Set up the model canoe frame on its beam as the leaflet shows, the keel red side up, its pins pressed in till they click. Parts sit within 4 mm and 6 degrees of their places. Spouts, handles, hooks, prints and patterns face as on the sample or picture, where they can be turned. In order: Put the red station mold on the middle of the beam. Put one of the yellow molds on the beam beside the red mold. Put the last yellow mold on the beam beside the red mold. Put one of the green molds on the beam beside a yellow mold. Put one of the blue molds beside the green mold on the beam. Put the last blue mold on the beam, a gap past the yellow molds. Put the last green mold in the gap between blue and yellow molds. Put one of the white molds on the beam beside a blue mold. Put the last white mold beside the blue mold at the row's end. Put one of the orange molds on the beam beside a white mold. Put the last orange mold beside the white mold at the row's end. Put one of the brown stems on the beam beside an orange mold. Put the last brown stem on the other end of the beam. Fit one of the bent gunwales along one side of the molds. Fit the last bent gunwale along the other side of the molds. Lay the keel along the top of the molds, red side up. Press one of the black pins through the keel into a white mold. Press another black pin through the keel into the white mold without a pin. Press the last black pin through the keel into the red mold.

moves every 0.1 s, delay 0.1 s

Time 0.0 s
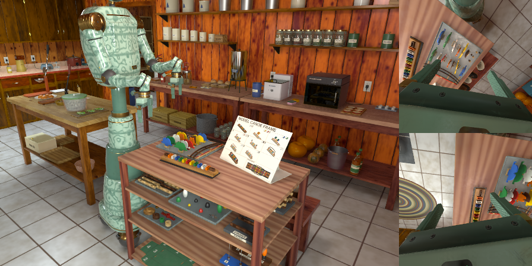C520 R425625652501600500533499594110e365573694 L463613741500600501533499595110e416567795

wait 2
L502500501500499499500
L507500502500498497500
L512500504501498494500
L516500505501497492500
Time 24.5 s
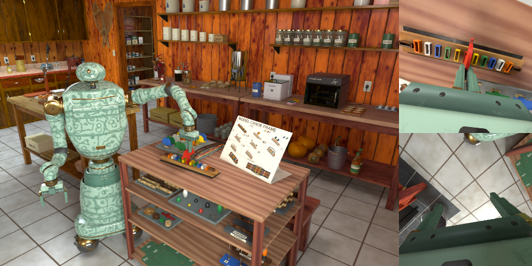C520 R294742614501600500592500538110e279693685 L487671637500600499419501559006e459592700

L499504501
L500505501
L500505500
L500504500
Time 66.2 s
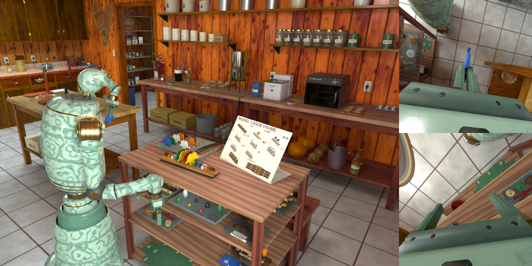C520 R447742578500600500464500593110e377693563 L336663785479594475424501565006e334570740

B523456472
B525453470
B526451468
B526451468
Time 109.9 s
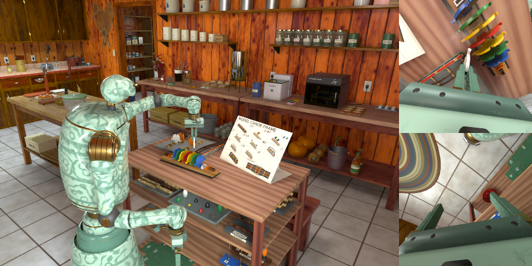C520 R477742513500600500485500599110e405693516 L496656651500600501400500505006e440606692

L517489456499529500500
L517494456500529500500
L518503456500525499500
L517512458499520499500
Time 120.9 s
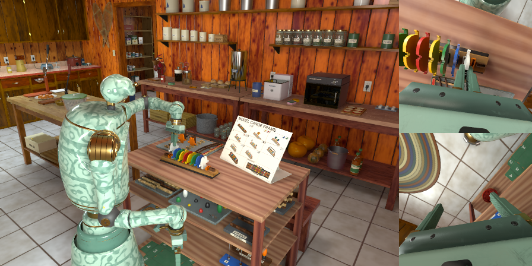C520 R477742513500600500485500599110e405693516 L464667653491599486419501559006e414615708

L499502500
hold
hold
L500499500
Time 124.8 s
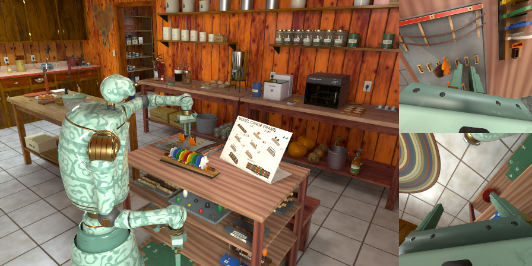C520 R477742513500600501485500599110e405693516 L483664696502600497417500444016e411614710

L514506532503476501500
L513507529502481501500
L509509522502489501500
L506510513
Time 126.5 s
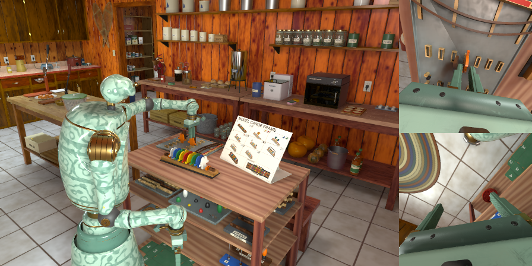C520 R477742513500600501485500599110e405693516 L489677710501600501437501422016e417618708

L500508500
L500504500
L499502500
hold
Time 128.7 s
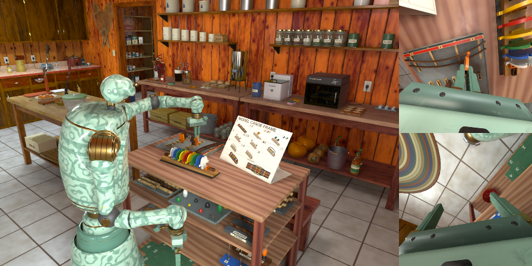C520 R477742513500600500485500599110e405693516 L499662673501600501406501467006e432611700

L513483451499528500500
L513484451499528500500
L513484451500527500500
L512485450500527500500
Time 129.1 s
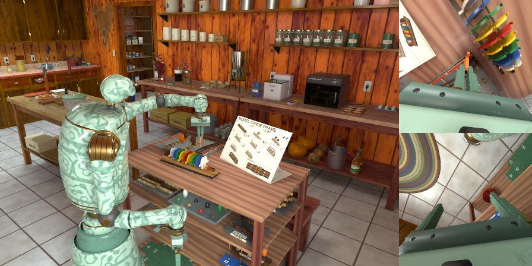C520 R477742513500600500485500599110e405693516 L505655652501600500400501509006e443606689

L512487450499527500500
L513492449499527499500
L513497450500526499500
L512506453500520500500
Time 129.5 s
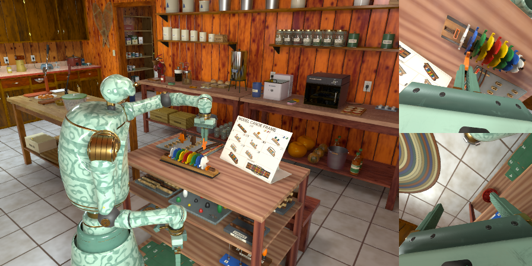C520 R477742513500600500485500599110e405693516 L511651630501600500412501548006e454602675

L511515458499514500500
L507525472499507499500
L503529487
L500525496
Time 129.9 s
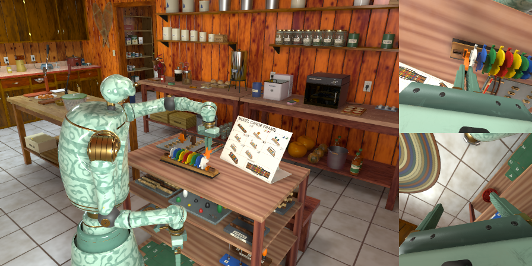C520 R477743513500600501485500599110e405693516 L514661617501600499419501559006e460607665

L500518500500500500500
L500511501
L499507500
L499503500
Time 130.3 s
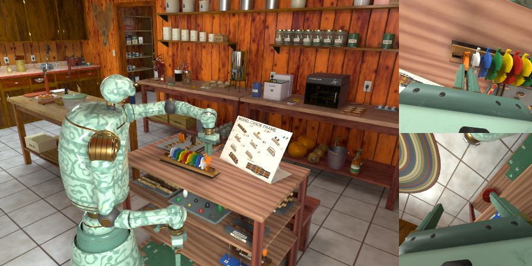C520 R477742513500600501485500599110e405693516 L514667617501600499419501559006e460611665

L500501500
hold
L499500500
hold
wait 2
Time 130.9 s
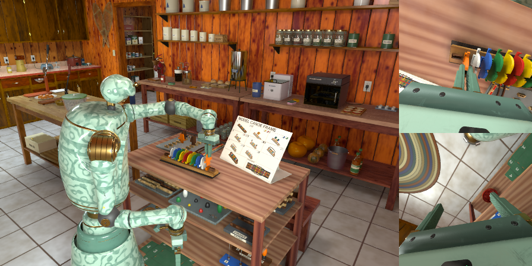C520 R477742513500600501485500599110e405693516 L514668617501600499419501559006e460611665

L499502500
L499504500
L499505500
L499505500
L499505500
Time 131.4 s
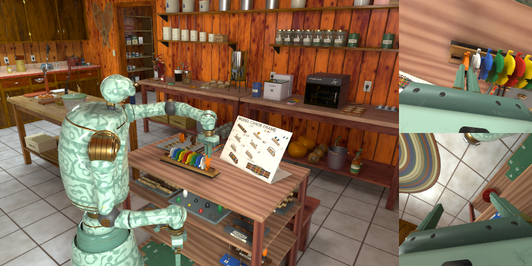C520 R477742513500600501485500599110e405693516 L514669617501600499419501559006e460612665

L500505500
L500505500
L500505500
L499504500
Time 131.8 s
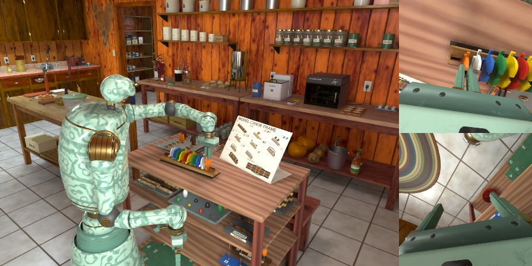C520 R477742513500600501485500599110e405693516 L514672617501600499419501559006e460613665

L499504500
L500505500
L500504500500499500510
hold
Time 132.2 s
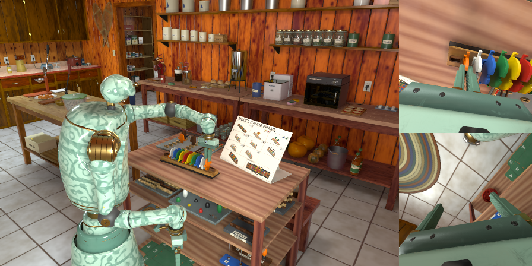C520 R477742513500600501485500599110e405693516 L514674617501600499419501559006e460614665

hold
hold
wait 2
L499489500
L498478503
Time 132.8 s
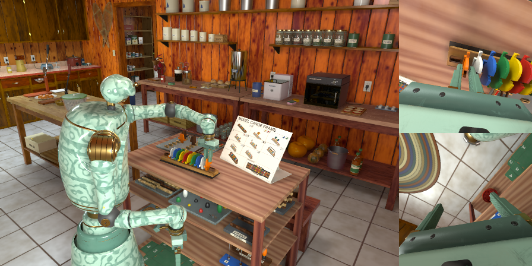C520 R477742513500600501485500599110e405693516 L514674617501600499419501558016e460615665

L494471514500499500500
L489470526499496501500
L485476537499491501500e482491532
L483484543499486501500
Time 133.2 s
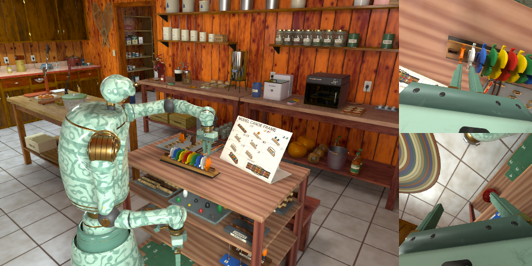C520 R477743513500600501485499599110e405693516 L512663623501600499417501556016e457608671

L483492544498483501500
L483497543498481501500
L483500542498481501500
L483502541498481501500
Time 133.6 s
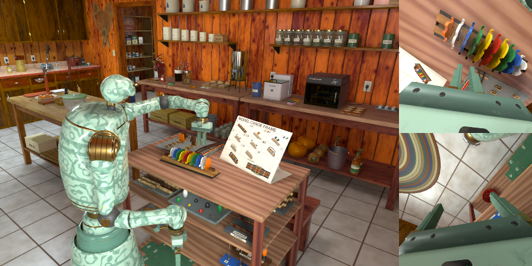C520 R477742513500600501485499599110e405693516 L504659644501600496405502531016e443608690

L483503541498481501500
L484503541499482501500
L484503542499482501500
L484503541498481501500
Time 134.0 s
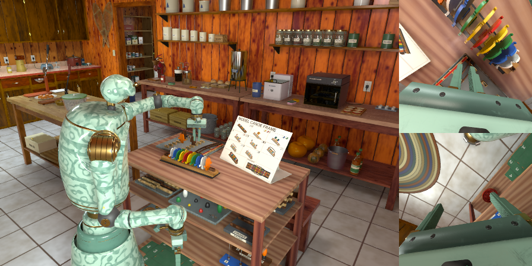C520 R477742513500600501485499599110e405693516 L497660659501600493400502507016e434610698

L484503541498481500500
L484503541498482500500
L484503541498482500500
L484503541498481500500
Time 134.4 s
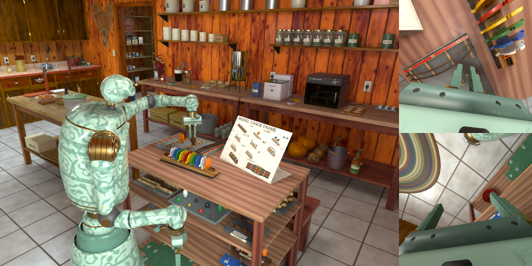C520 R477742513500600501485499599110e405693516 L489662680503599490403501475016e417613707

L484503541499481499500
L485503542499481499500
L485502542498482499500
L484502542498482499500
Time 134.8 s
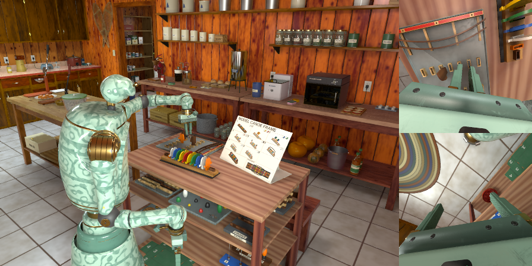C520 R477742513500600501485499599110e405693516 L483663698508599489414501448016e405614711

L484503543499481499500
L484503544499482499500
L484504543499486499500
L485506539500491500500
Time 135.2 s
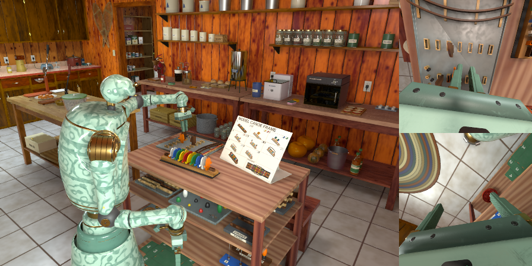C520 R477742513500600501485499599110e405693516 L476665717512599489431500427016e397615713

L489508528501496500500
L493509517
L497508508
L499505502500500500500
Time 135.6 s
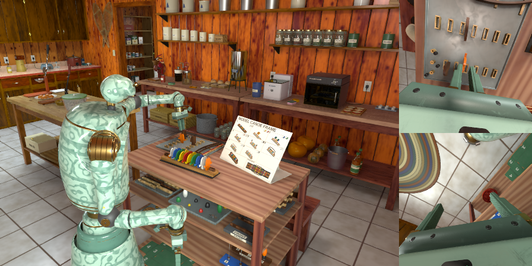C520 R477742513500600501485500599110e405693516 L471669728513599490436501423016e395616713

L500503499
L500502499
hold
hold
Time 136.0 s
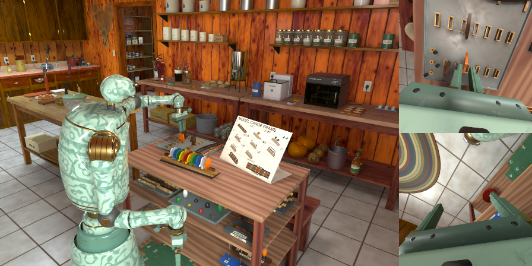C520 R477742513500600501485500599110e405693516 L471670728513599489436500423016e395616713

hold
L499506500
L498513500500499500500
L498518500
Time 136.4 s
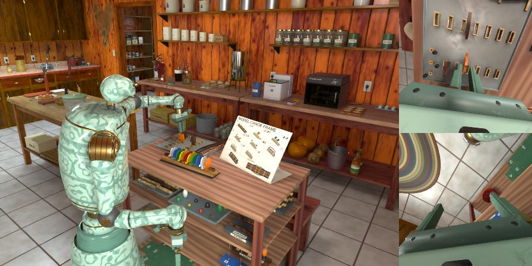C520 R477742513500600501485500599110e405693516 L471673729513599490436500423016e395616713

L499518499
L500514499
L500510500
L500506500
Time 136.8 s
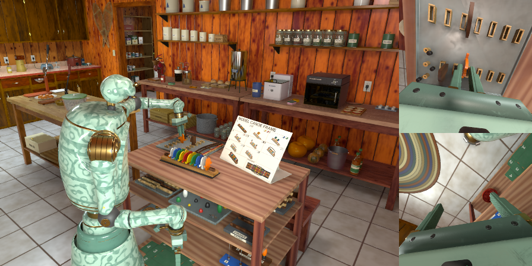C520 R477742513500600501485500599110e405693516 L471679728513599490436500423016e395618713

L499503500
hold
hold
L500499500500500500484
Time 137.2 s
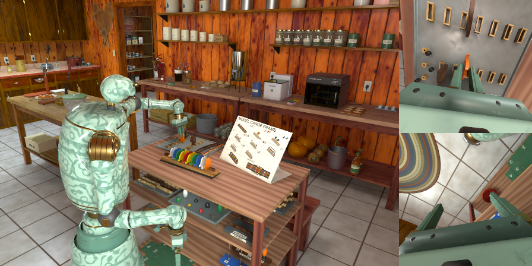C520 R477742513500600501485500599110e405693516 L471680728513599490436500423016e395618713

hold
hold
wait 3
L499490500
L499481498
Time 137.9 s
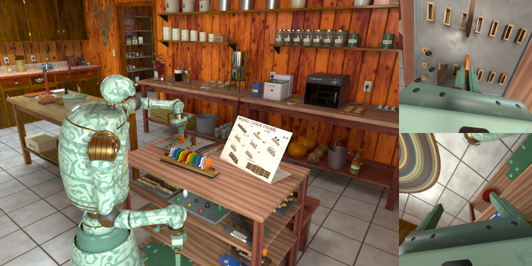C520 R477742513500600501485500599110e405693516 L471680728513599490436500423006e395618713

L497479487500503500500
L496482476500506500500
L494487466500515500500
L493491459500524500500
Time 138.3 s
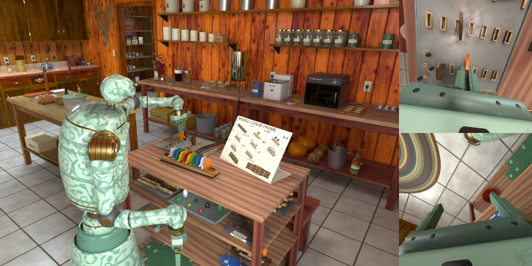C520 R477742513500600501485500599110e405693516 L470672721513599489431501428006e392616713

L492494457499528500500
L492494458499529500500
L492494459499529501500
L492494459499529501500
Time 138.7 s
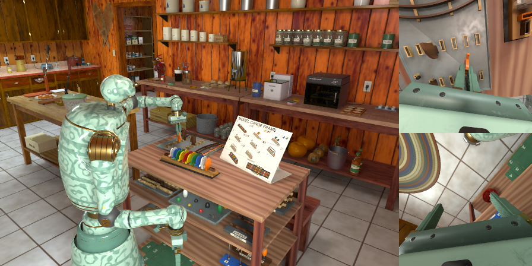C520 R477742513500600501485500599110e405693516 L467669703508599485408501462006e391616713

L492494458499530500500
L492494459499530500500
L491494460500529501500
L492494460500529501500e515496499
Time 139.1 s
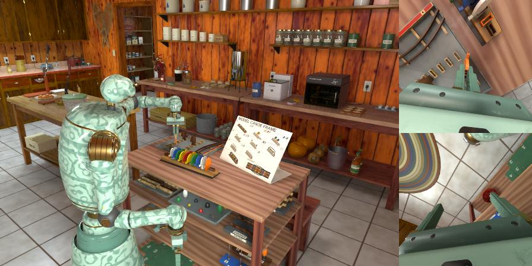C520 R477742513500600500485500599110e405693516 L463667686500599484400501505006e395616713

L493494460499529500500
L492495460499529500500
L492498460500525500500
L493500463500518501500
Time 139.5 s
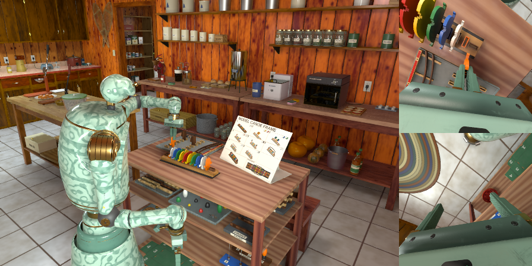C520 R477742513500600500485500599110e405693516 L460665668493599486412501547006e403614712

L495504473499510501500
L497507483499504500500
L498507492
L499506498
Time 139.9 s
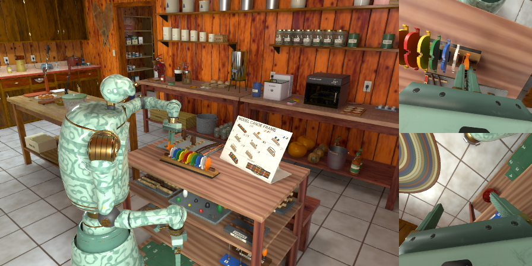C520 R477742513500600500485500599110e405693516 L458667657490599486419500559006e408616710

L500504500
hold
L500500500
hold
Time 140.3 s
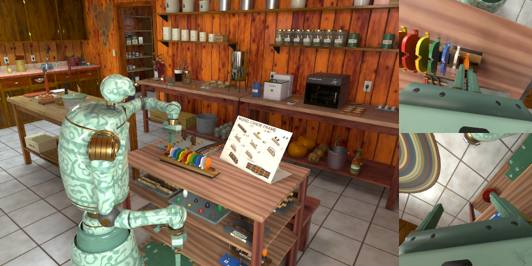C520 R477742513500600501485500599110e405693516 L458668657490599486419500558006e408616710

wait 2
L499502500
L499504501500500501500
L499504501
L499504500
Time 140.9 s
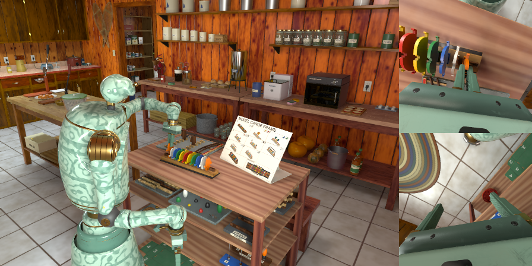C520 R477742513500600501485500599110e405693516 L458670658489598486419499558006e408616710

L500505500
L500505500
L499504500
L499504500
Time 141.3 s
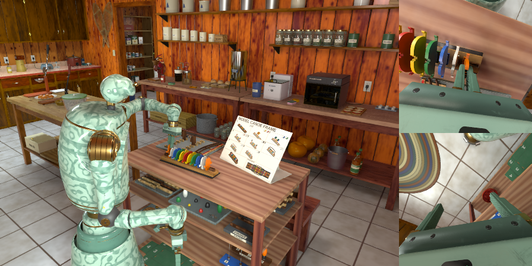C520 R477742513500600501485500599110e405693516 L458672658490598486419500559006e408617710

L500505500
L500506500
L500505500
L500504500
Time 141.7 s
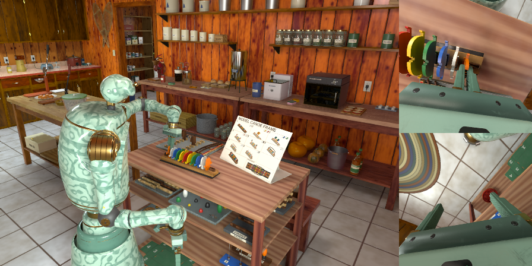C520 R477742513500600501485500599110e405693516 L458674658489598486419499558006e408618710

L500504500
L500503500500500500510
hold
hold
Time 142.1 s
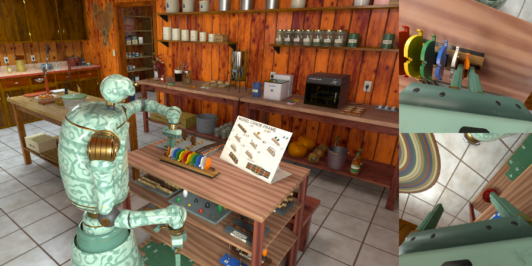C520 R477742513500600501485500599110e405693516 L458676658489598486419499558016e408618710

hold
hold
hold
hold
